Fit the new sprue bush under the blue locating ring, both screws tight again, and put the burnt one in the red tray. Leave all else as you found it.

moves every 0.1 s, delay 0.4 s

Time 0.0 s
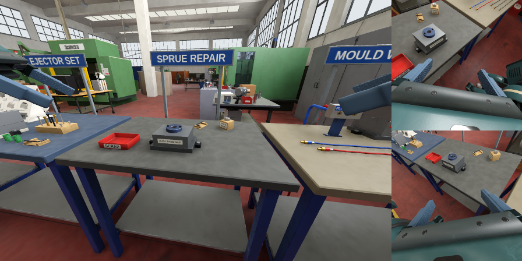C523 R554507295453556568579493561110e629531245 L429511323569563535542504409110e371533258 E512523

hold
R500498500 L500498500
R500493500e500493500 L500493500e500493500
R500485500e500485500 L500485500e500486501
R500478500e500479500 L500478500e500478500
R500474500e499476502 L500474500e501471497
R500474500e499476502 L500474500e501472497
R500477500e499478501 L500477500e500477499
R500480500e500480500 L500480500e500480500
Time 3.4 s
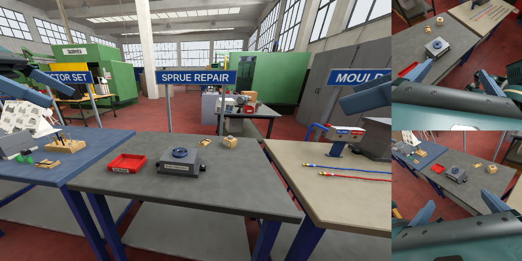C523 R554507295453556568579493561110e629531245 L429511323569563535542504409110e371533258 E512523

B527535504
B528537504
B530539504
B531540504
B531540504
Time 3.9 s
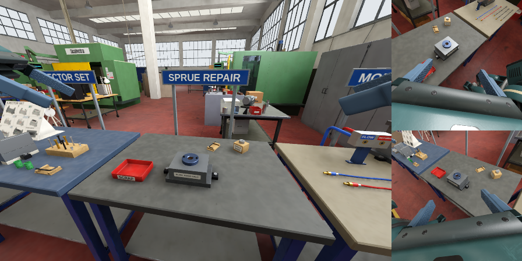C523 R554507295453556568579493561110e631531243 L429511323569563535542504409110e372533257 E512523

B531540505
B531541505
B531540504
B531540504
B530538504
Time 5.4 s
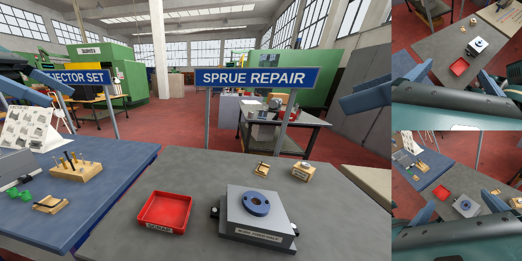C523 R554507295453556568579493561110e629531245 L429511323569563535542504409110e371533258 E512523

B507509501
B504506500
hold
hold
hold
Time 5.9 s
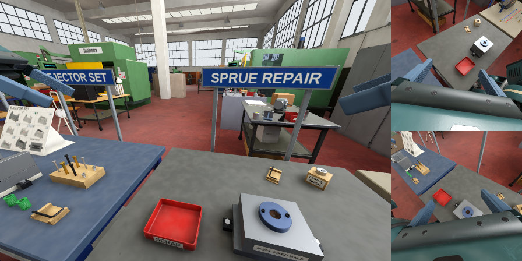C524 R554507295453557568579493561110e629531245 L429511323569563535542504409110e371533258 E512523

hold
hold
hold
E491509
E471527
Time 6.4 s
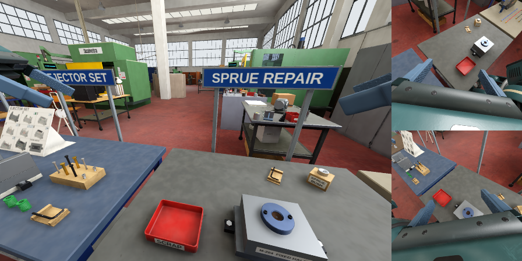C523 R554507295453556568579493561110e629531245 L429511323569563535542504409110e371533258 E512523

E452545
E449549
E464535
hold
hold
hold
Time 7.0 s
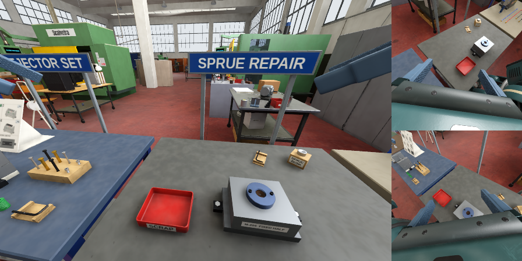C530 R546504302445556561571493570110e626529261 L418508314565563543553504415110e368530243 E505529

hold
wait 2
R501508507499504500460 L504508504500498500460
R503517516497508500460 L509517510500496499460
R504526524495511500460 L514526515500494499460
R505531530494514499500 L516530518500492499460
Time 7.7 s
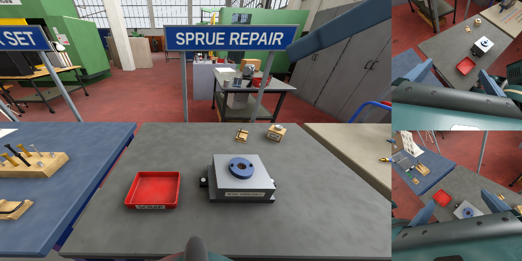C535 R538502306439556556564493577110e622527273 L410506307560563549561504421110e367528231 E500534

R506536533494516499460 L519535520500491499460
R507538535493517499460 L520538522500490498460
R508539536493518500460 L521540523501490498460
R507539536493518499460 L521539523501490499500
R507540535493518499460 L521538521500490499500
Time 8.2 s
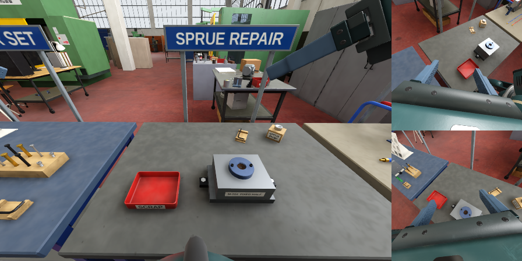C535 R540513317450561562577498564094e623530274 L416517313556562555568503427074e366541238 E500534

R507539535493518499465 L520537520500491499500
R508539535493518499500 L518534519500492499500
R507539535493518499500 L516530517500493499500
R507539534493518499500 L513524514500493499500e499495501
R507539534494518499500 L511520511501494499500
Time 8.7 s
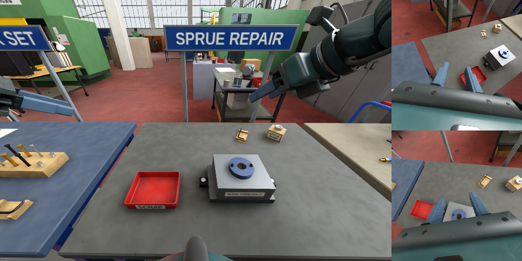C535 R544534336471570566593504537049e619536280 L427538324547561564580502440030e367553243 E500534

R507539534494518499500 L509516510501496499500
R507539533493518500500 L507513508500497500500
R506539533493518500500 L504507504
R506539533493518499500e478507518 L501502501
R506537532494518499500 Le499497498
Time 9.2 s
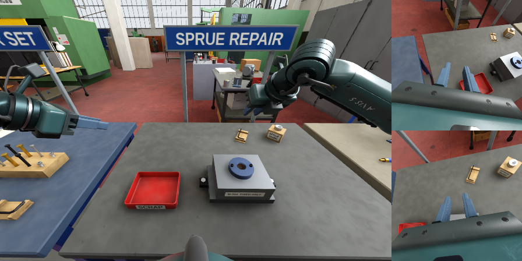C535 R548554354493578562600505505028e611541289 L435552332540560570587500450030e367553245 E500534

R506535531494517499500
R506534527495514500500
R505531524496511500500
R505526519497508500500
R504522515498505500500
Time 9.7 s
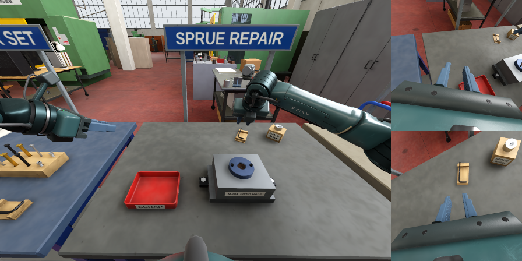C535 R551575372513586550596503472028e599545299 L436554333538560570588500452030e368554246 E500534

R504518511499503500500
R503514508
R501508504
hold
hold
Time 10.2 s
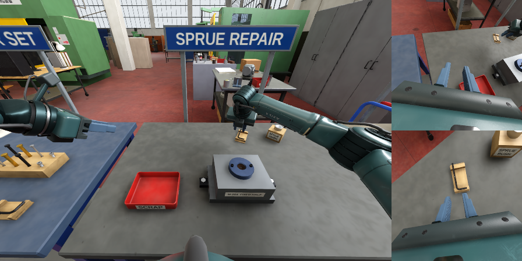C535 R554589383520589542590500456028e590550303 L436555333538560570588500452030e368554246 E500534

hold
hold
R505504508
R509509516
R512514523
R513515525
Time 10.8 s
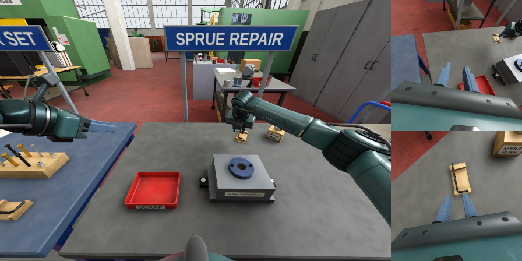C535 R554592384520589541590500456028e590551303 L436554333538560570588500452030e368554246 E500534

R514516525
R513516523
R509516518
R506515512
R503512507
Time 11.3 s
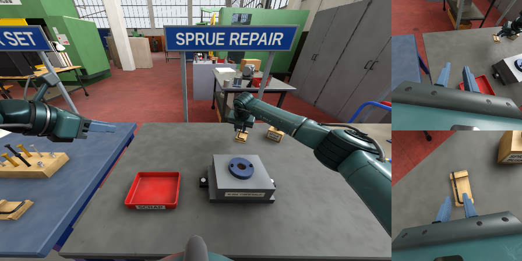C535 R560598394520589541590500456028e583552306 L436555333538560570588500452030e368554246 E500534

R502509504
R501505502
R501502501
hold
R499500500500500500472
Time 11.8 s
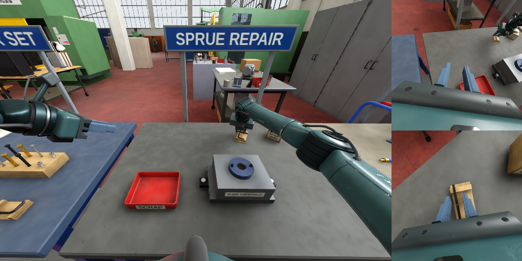C535 R563605401520589541590500456028e576554307 L436554333538560570588500452030e368554246 E500534

hold
R500500500
hold
hold
hold
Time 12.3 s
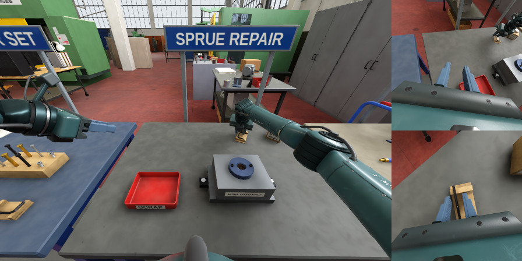C535 R563606402520589541590500456018e575554307 L436554333538560570588500452030e368554246 E500534

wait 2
R500492499
R499483498
R497472496500501500500
R495467494499502501500
R491466489498504503500
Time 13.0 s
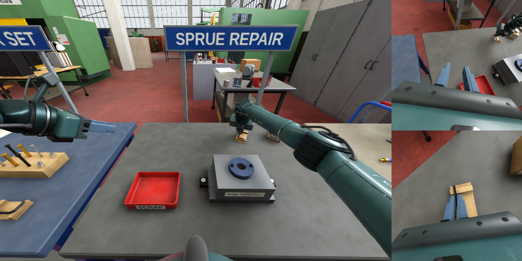C535 R564605401520589541590500456004e576554307 L436555333538560570588500452030e368554246 E500534

R488468483497506504500 L501500500
R483473478496509506500 L505499501497499498500
R478478474495511509500 L511497501493498495500
R475483472494513510500 L518495502490498493500
R474485471493514510500 L523494502487498492500
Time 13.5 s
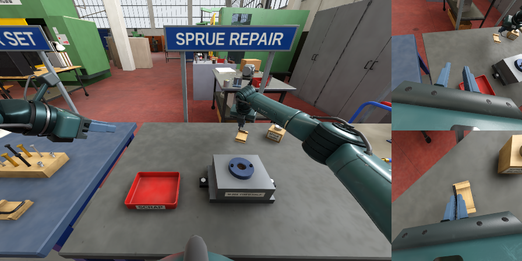C535 R560589397520590539587502451004e580547307 L436555333538560570588500452030e368554246 E500534

R473486470493514510500 L527493502485498492500
R473485470494513510500 L528492502484497491500
R474485470494513510500 L529492502484497491500
R474485470493514510500 L529492502485497490500
R473484471493514510500e501495500 L529492502485497490500
